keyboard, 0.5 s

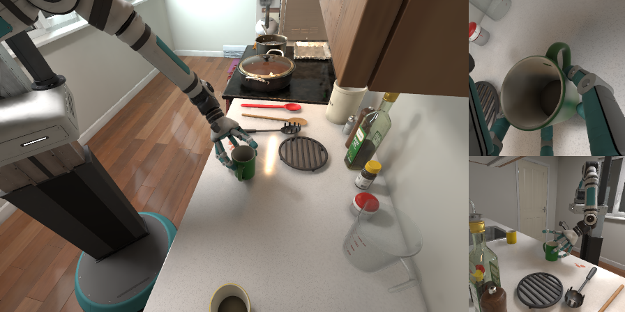R -4 514 486, 49 64 -59, -41 77 49, 130, tips 0 -118 127, 42 -10 155, 29 40 146, -30 41 147, -46 -12 155. Camera 1499, -4 72 69, 100 5 0

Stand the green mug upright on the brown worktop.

> f14 l1 x1
